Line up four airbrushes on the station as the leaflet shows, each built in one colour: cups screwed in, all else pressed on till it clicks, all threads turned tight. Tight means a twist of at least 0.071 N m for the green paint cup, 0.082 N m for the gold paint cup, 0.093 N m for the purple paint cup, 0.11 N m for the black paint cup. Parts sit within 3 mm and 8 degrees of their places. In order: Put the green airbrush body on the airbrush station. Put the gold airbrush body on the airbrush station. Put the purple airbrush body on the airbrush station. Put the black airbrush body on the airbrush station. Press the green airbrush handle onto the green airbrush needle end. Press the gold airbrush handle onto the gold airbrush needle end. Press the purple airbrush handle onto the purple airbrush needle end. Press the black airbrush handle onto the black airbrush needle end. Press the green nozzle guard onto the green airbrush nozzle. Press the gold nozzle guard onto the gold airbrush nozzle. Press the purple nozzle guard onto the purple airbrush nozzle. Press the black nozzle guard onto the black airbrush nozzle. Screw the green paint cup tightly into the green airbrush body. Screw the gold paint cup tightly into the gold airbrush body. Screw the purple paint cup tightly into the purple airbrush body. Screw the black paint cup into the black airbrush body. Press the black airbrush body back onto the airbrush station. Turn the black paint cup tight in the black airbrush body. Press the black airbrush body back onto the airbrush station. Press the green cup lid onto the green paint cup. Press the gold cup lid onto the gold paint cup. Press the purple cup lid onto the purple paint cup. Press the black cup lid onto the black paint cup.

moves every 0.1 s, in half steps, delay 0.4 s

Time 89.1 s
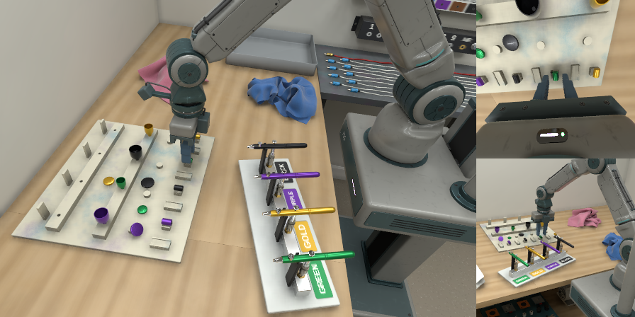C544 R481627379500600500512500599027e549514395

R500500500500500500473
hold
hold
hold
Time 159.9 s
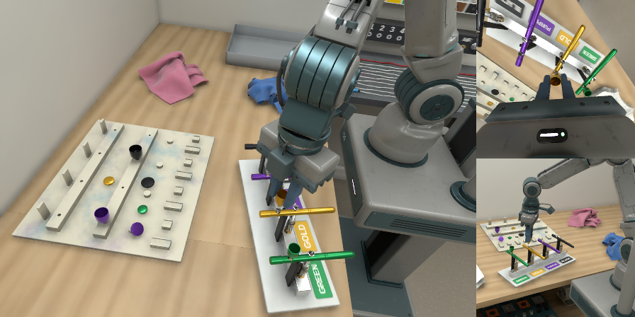C544 R526601330500600501567501426021e568501395

R500504502500574500500
R500502502500594500500
R500502502500598500500
R500502500502600500500
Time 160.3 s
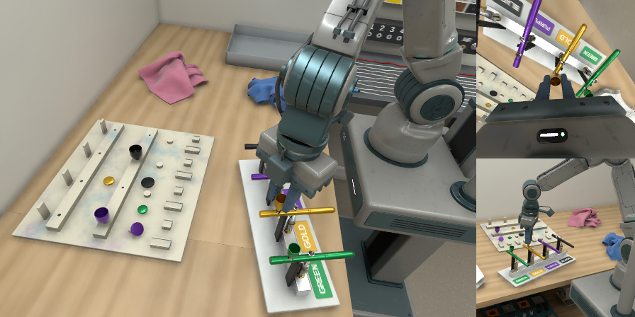C544 R526603330500600501566501425021e566501395

R500500500502600500500
R500500502500598500500
R500500502500598502500
R500500502502598502500
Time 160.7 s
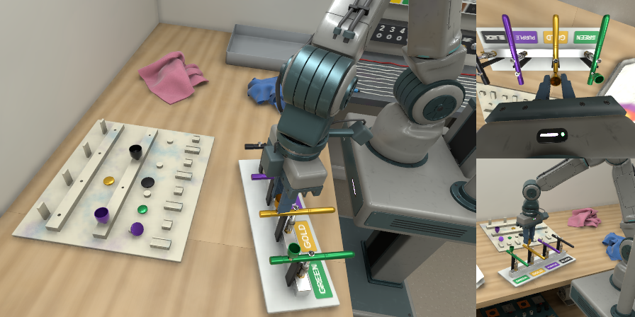C544 R526603330500600501514501401021e570499391

R500500500500598500500
R500500500500598500500
R500500500500596500500
R500500502500596502500
